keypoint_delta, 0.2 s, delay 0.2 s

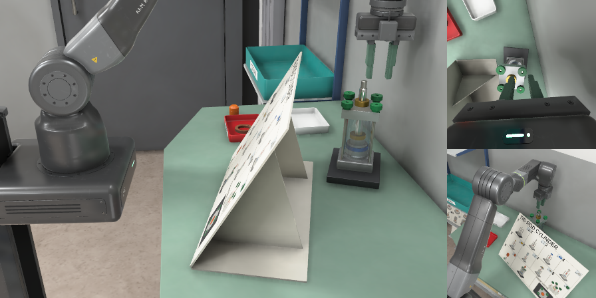R 324 305 990, 0 100 0, 99 0 -12, 28. Base. Camera 531, -1 44 90, 100 2 0

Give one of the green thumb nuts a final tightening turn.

R473424508502500480498500520 B500500500
